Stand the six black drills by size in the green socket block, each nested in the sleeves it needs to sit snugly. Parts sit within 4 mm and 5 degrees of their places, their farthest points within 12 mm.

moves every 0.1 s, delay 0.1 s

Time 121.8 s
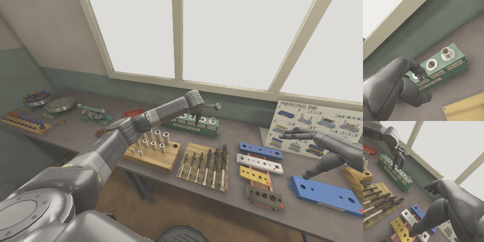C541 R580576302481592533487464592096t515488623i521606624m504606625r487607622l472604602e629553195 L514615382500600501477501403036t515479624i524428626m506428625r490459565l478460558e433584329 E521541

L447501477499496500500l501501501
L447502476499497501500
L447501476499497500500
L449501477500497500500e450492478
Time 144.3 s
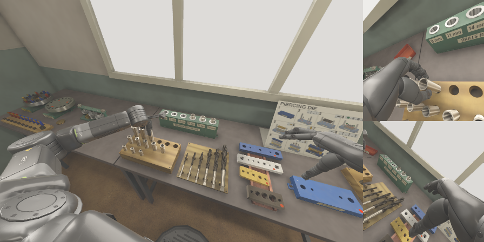C541 R580577302482593533487464592096t515488623i521606624m504606625r487607622l472604602e629553195 L450624373500600500520500402025t515474625i524435626m506433625r490460566l479461559e387577307 E521541

Lt502479494i499507498m500509497r500500497l501500497
Lt502480494i499509497
L500496500m499510497r500500497l501499497
L500490500i498510497r500500497
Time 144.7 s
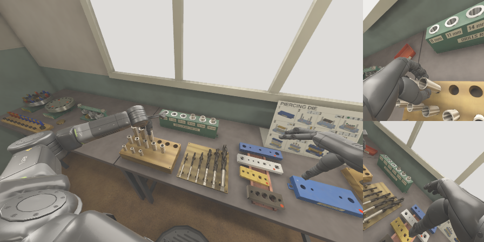C541 R580577302482593533487464592096t515488623i521606624m504606625r487607622l472604602e629553195 L450624373500600500520500402022t515471624i524434625m506433625r490460563l479460556e387577307 E521541

L500478500500501500500l500500498
L501464500500502500500r500500497l500500498
L504452502501504500500
L508447506500505500500r500499497l500499498e507487512
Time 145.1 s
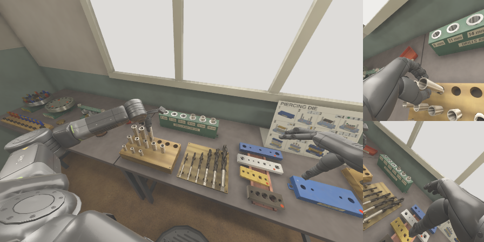C541 R580577302482593533487464592096t515488623i521606624m504606625r487607622l472604602e630553195 L451613373500600500517500402022t515471624i524434625m505434625r490460559l479460554e387574308 E521541

L517451514500505500500e518492521
L529461523500506500500e530498529
L538472530500507500500r499499499l500499499
L543480534500507500500
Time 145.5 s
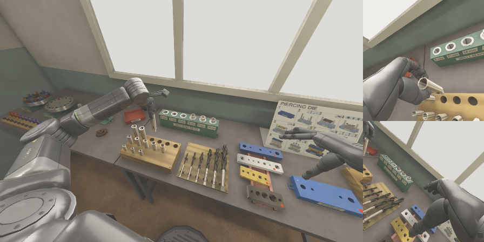C541 R580576302482593533487464592096t515488623i521606624m504606625r487607622l472604602e630553195 L461596381500600500509500400022t515471624i524434625m505434625r490459557l478459552e398572318 E521541

L544485535500506500500
L544489535501506500500r500499499l500500499
L544492535501506500500
L543495534501505500500
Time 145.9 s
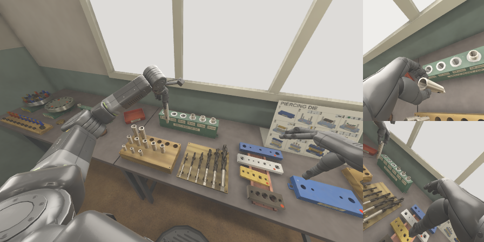C541 R580576302482593533487464592096t515488623i521606624m504606625r487607622l472604602e629553195 L478592396500600499500499400022t515471624i524434625m505434625r490458556l478458551e417571329 E521541

L541497533501505500500
L538499530501504500500
L531499525
L523500518
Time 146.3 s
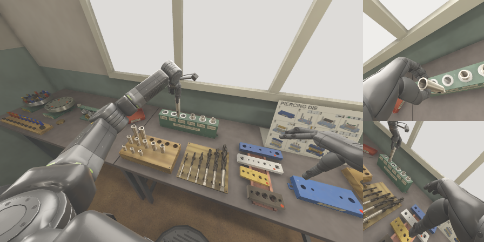C541 R580576302482593533487464592096t515488623i521606624m504606625r487607622l472604602e629553194 L493592408500600499495499400022t515471624i524434625m505434625r490458556l478458551e435568334 E521541

L516501513
L511503510
L506503506
L502502502501501499500
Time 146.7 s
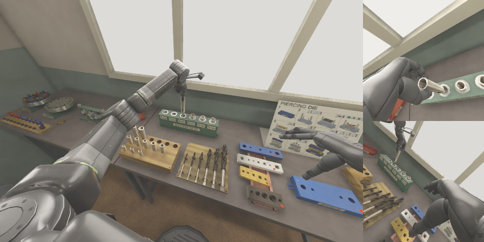C541 R580576302482593533487464592096t515488623i521606624m504606625r487607622l472604602e629553194 L499594412500600499495499400022t515471624i524434625m505434625r490458556l478458551e443567335 E521541

hold
L499498499501500500500
Le499496500
hold
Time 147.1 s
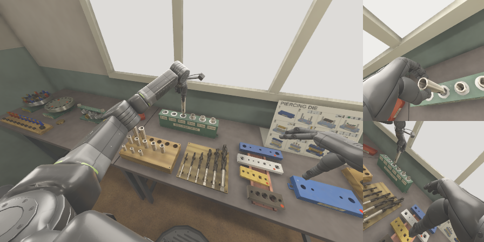C541 R580576302482593533487464592096t515488623i521606624m504606625r487607622l472604602e629553194 L499594412500600500495500400022t515471624i524434625m505434625r490458556l478458551e443567335 E521541

hold
L497501499
L495503498
L496505498
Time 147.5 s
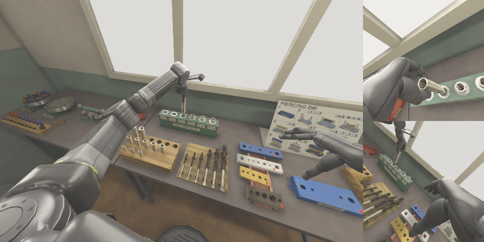C541 R580577302482593533487464592096t515488623i521606624m504606625r487607622l472604602e629553194 L499595412500600500495500400022t515471624i524434625m505434625r490458556l478458551e442567335 E521541

L498505499
L499503499
hold
hold
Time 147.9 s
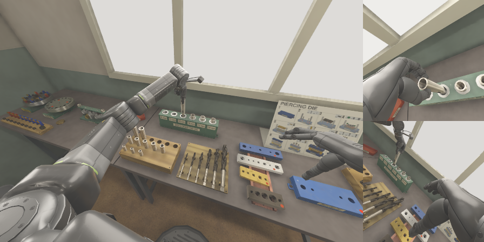C541 R580577302482593533487464592096t515488623i521606624m504606625r487607622l472604602e629553194 L498598412500600500495500400022t515471624i524434625m505434625r490458556l478458551e441569334 E521541

hold
hold
hold
L499497498
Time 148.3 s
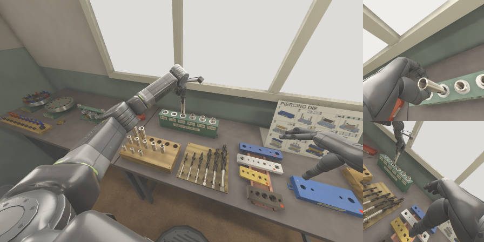C541 R580577302482593533487464592096t515488623i521606624m504606625r487607622l472604602e629553194 L498597412500600500495500400022t515471624i524434625m505434625r490458556l478458551e441569334 E521541

hold
hold
hold
L499503499t502475491i498514496m500513494r500499500
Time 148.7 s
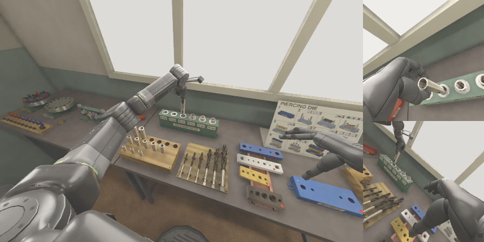C541 R580577302482593533487464592096t515488623i521606624m504606625r487607622l472604602e629553194 L498597412500600500495500400022t515471624i524434625m505434625r490458556l478458551e441569334 E521541

L499510499t502473490m500514494
L499519499t503472490i498515496
L500526499i498515495m500514494
L500530499
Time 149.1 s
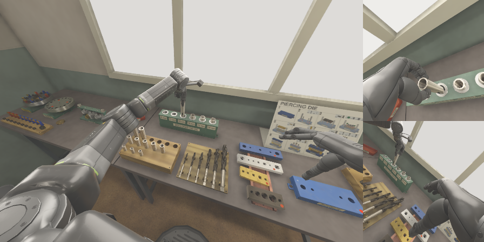C541 R580577302482593533487464592096t515488623i521606624m504606625r487607622l472604602e629553195 L498604412500600501495501400021t515471624i524435625m506434625r490457556l478458551e441572334 E521541

L500533499
L499535500
L499535500
L498530499
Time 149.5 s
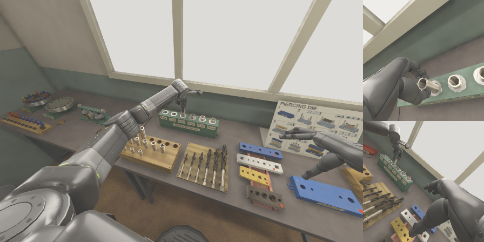C541 R580577302482592533487464592096t515488623i521606624m504606625r487607622l472604602e629553195 L499617413500600500495500400021t515471624i524435625m506435625r490457556l478458551e441578332 E521541

L498523499
L498517499
L498512499
hold
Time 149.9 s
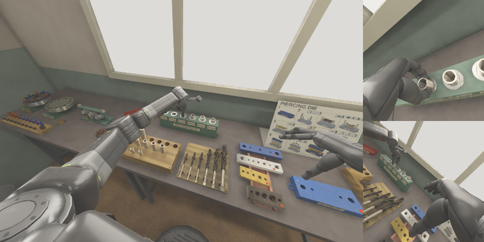C541 R580577302482593533487464592096t515488623i521606624m504606625r487607622l472604602e629553195 L499624412500600500495500400021t515471624i524435625m506435625r490457556l478458551e441581331 E521541

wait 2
L498502500t503478493i498511497m500511496
L498499500t501492498i499504499m500504499
Lt500501500i500499500m500499500
L499497499t500501500i500499500m500499500
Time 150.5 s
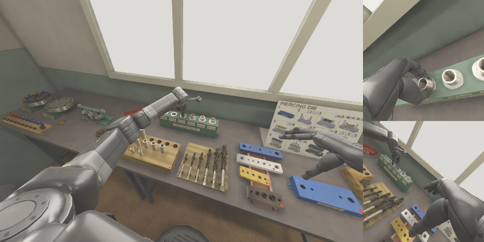C541 R580577302482592533487464592096t515488623i521606624m504606625r487607622l472604602e629553195 L499624412500600500495500400022t515472624i524435625m506434625r490457556l478458551e442581331 E521541

L499492499t500501500i500498500m500498500
L498486499t500501500i500498500m500498500e497492503
L495478498500499499500t500506500i500494500m500494500r500501501l500501501
L490476494500497500500t500506500r500502504
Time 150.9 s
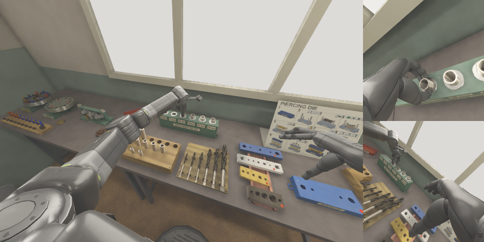C541 R580577302482593533487464592096t515488623i521606624m504606625r487607622l472604602e629553195 L499621412500600500495500400027t515474624i524432625m506431625r490457556l478458551e440579332 E521541

L479481487500497500500t500504500m500497500l501502505
L467490480500496500500r500501507l501501504
L455497475500495500500l501502504
L450499472500494500500m501500500r500500504l500500504
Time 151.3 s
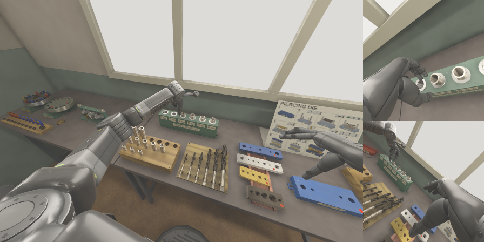C541 R580577302481592533487464592096t515488623i521606624m504606625r487607622l472604602e629553195 L489614407500600501500501400037t514479624i524427625m506427625r490459562l479461555e427579330 E521541

L448500470499494500500r500500502l500500504e447501481
L448501469499494500500r500500502e448498478
L448501470499493500500e450495476
L449502470499493500500
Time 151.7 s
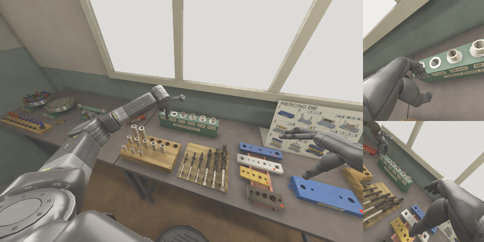C541 R580577302482593533487464592096t515488623i521606624m504606625r487607622l472604602e629553195 L469615395500600501508501400037t514479624i524427625m507427625r490459566l478461559e406580321 E521541

L448502470499494500500
L449501471499494500500
L453501473499495500500
L459501475500496500500
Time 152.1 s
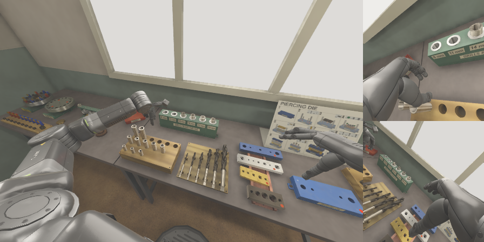C541 R580576302482593533487464592096t515488623i521606624m504606625r487607622l472604602e630553195 L449616384500600500517500402037t514479624i524427625m507427625r490459566l478461560e388574309 E521541

L470501482500498500500
L481500489
L491499495499499500500
hold
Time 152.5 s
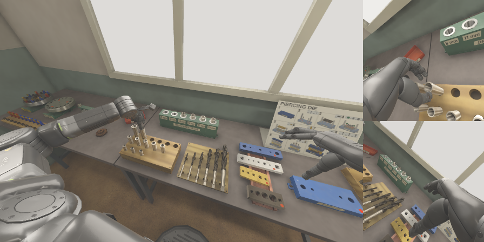C541 R580576302482592533487464592096t515488623i521606624m504606625r487607622l472604602e630553195 L438616377500600500520500402037t514479624i524427625m507427625r490459566l478461560e381569302 E521541

L500500500
hold
hold
hold
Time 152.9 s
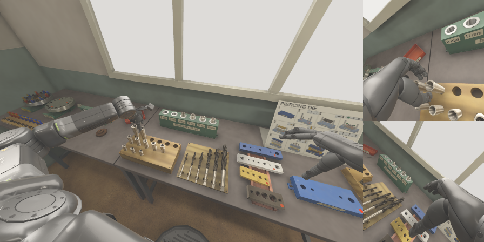C541 R580576302482593533487464592096t515488623i521606624m504606625r487607622l472604602e630553195 L437616377500600500521500402037t514479624i524427625m507427625r490459566l478461560e381569302 E521541

hold
L502500501
hold
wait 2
L500503500
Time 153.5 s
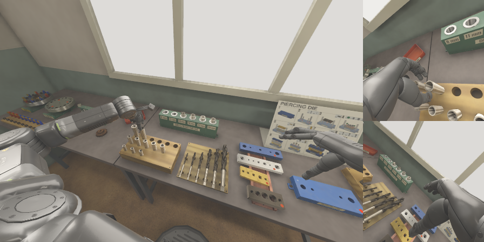C541 R580576302482593533487464592096t515488623i521606624m504606625r487607622l472604602e630553195 L438616377500600500521500402037t514479624i524427625m507427625r490459566l478461560e381569302 E521541

L500507500
L500513499
L500516499t501497500i500503500m500503500
L501515500t501494500i500505500m500505500
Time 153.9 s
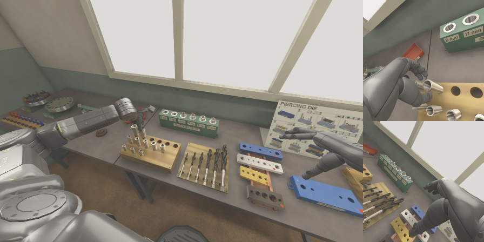C541 R580576302482593533487464592096t515488623i521606624m504606625r487607622l472604602e630553195 L438621377500600500521500402036t515479624i524428625m507428625r490459566l478461560e381571302 E521541

L501511500i500505500
Lt500495500i500506500m500505500
Lt500496500i500506500m500505500
Lt499500500i499501500m500501500
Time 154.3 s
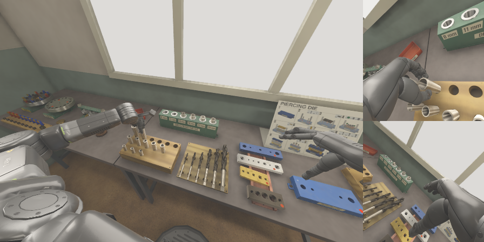C541 R580576302482593533487464592096t515488623i521606624m504606625r487607622l472604602e630553195 L438624377500600500521500402025t515474625i524434626m507433626r490459566l478461560e382572302 E521541

Lt500492498i499503499m499503499r500500499l501500499
L500500500t501484495i499506498m499505497r500500497l501500497
Lt502479493i499509497m499509496
Lt502481494i499509497r500500497
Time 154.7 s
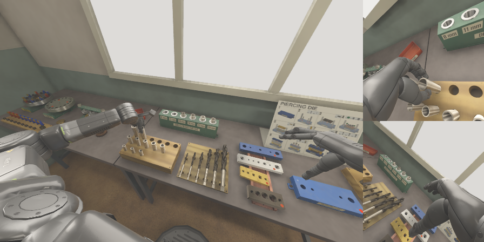C541 R580576302482593533487464592096t515488623i521606624m504606625r487607622l472604602e630553195 L438624377500600500521500402022t515471624i524434625m506433625r490459564l479461557e382572302 E521541

L500496500t502481494i498510497m500510496r500500497l501500498
L500490500l501500498
L500478500r500500497l500500498
L500465500r500500497l500500498
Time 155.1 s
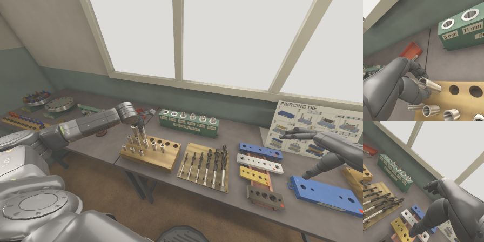C541 R580576302482593533487464592096t515488623i521606624m504606625r487607622l472604602e630553195 L438621377500600500521500402022t516471624i524434625m506434625r490460561l479461555e382571302 E521541

L503453502
L508447506r500499497l500499498e507492512
L517451514
L527460523
